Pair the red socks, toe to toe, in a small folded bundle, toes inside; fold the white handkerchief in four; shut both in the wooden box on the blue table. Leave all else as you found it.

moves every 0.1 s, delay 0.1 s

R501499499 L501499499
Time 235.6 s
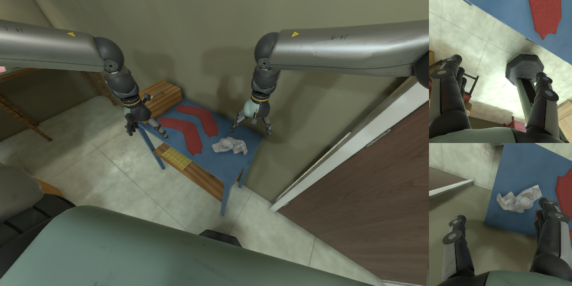C552 R539612357500600500402500522126t500425645i523574647m500574647r477574647e584519300 L431615355500600500597500478126t500576645i523426647m500426647r477426647e388512301

R501497498 L501496499
R501491498e498492501 L501490499e502491502
R501482498e498484501 L501481498e502483502
R501475499e498479501 L501475498e502478501
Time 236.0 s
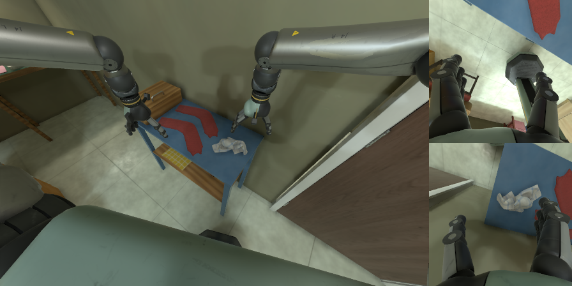C552 R539611356500600500402500522126t500425645i523574647m500574647r477574647e584518299 L431615355500600500597500478126t500576645i523426647m500426647r477426647e388512300

R501475498e498480501 L501475498e502478501
R500477499e498480501 L500477499e502479502
R500478499e498480501 L500478499e502479502
R501478499e498480501 L501478499e502479502
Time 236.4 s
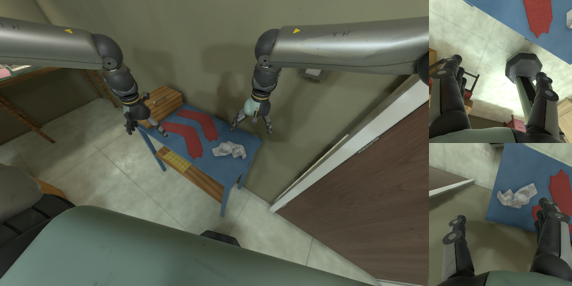C552 R539610357500600500402500522126t500425645i523574647m500574647r477574647e584518300 L430614355500600500597500478126t500576645i523426647m500426647r477426647e388511300

R501480498e498481501 L501480498e502480503
R501487498e499485503 L501486498e502483505
hold
hold
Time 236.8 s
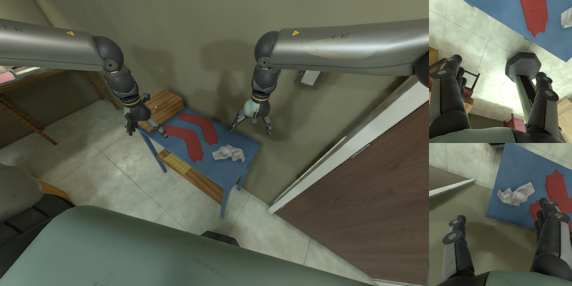C552 R539612357500600500402500522126t500425645i523574647m500574647r477574647e584519300 L431616355500600500597500478126t500576645i523426647m500426647r477426647e388512301

hold
hold
hold
B500501500
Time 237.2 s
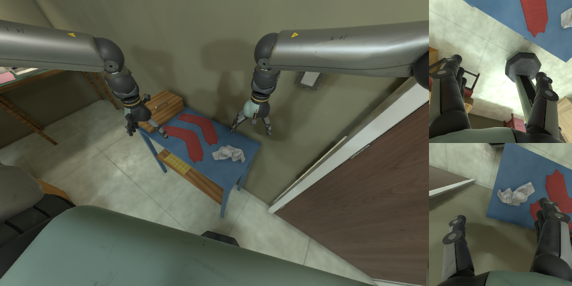C552 R539612356500600500402500522126t500425645i523574647m500574647r477574647e584519300 L431615355500600500597500478126t500576645i523426647m500426647r477426647e388512301

B502505498
B504512494
B507520489
B510528486
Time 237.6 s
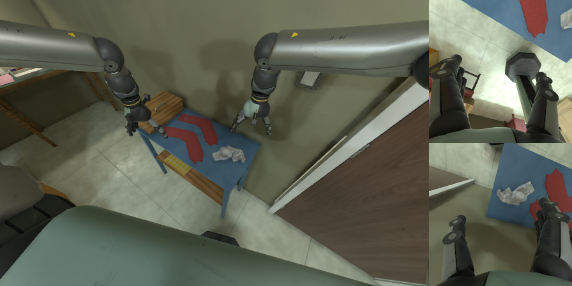C552 R539612357500600500402500522126t500425645i523574647m500574647r477574647e583519301 L430615355500600500597500478126t500576645i523426647m500426647r477426647e387512301

B512535483
B514541480
B517547477
B519552474
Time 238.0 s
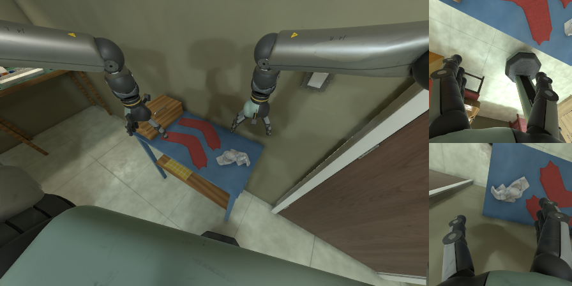C552 R539612357500600500402500522126t500425645i523574647m500574647r477574647e584519301 L430615355500600500597500478126t500576645i523426647m500426647r477426647e388512301

B520556472
B521559470
B522562469
B523563468
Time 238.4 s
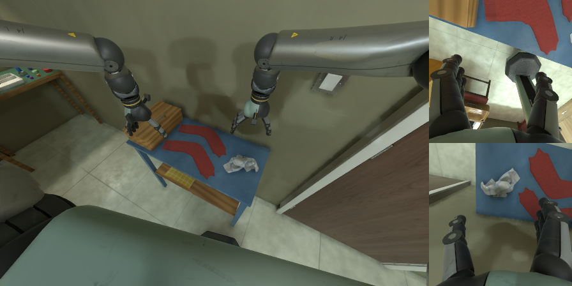C552 R539612357500600500402500522126t500425645i523574647m500574647r477574647e584519300 L430615355500600500597500478126t500576645i523426647m500426647r477426647e388512301

B523563469
B523564468
B523563469
B522560470
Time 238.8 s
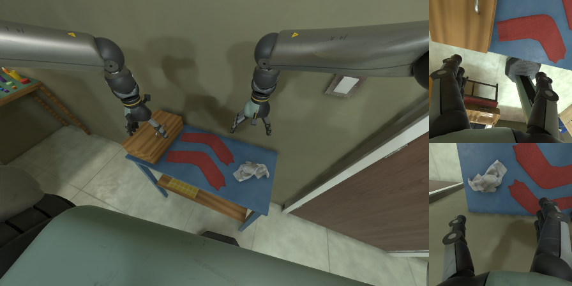C552 R539612357500600500402500522126t500425645i523574647m500574647r477574647e585519300 L431615355500600500597500478126t500576645i523426647m500426647r477426647e389512301

B521557472
B518552474
B516547476
B515541479
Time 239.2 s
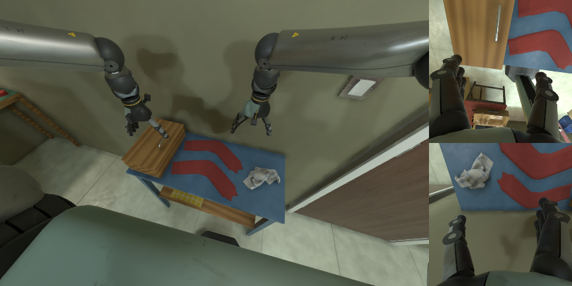C552 R540612356500600499402501522126t500425645i523574647m500574647r477574647e586519299 L431616354500600500597500478126t500576645i523426647m500426647r477426647e389512300

B513535483
B510528486
B507522489
B504514493
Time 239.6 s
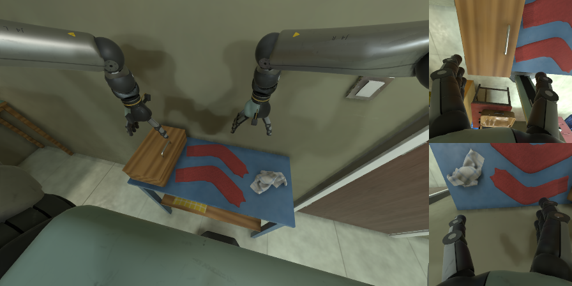C552 R540612356500600499402500522126t500425645i523574647m500574647r477574647e585519299 L431616354500600500597500478126t500576645i523426647m500426647r477426647e389512300

hold
hold
hold
hold
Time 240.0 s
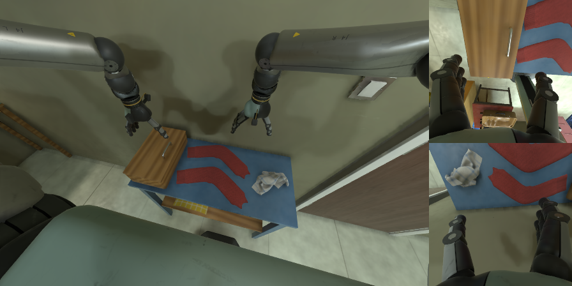C552 R539612356500600500402500522126t500425645i523574647m500574647r477574647e585519300 L431615355500600500597500478126t500576645i523426647m500426647r477426647e388512301

hold
hold
hold
hold
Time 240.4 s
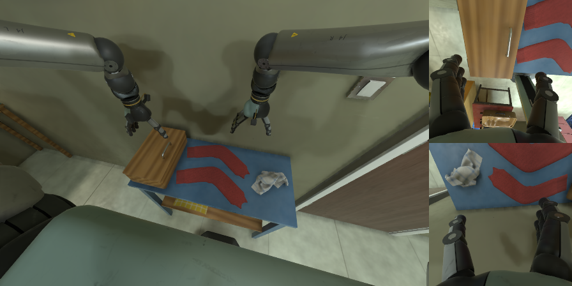C552 R539612356500600499402501522126t500425645i523574647m500574647r477574647e584519300 L431616355500600500597500478126t500576645i523426647m500426647r477426647e389512300

hold
hold
hold
Li500496498r500496498
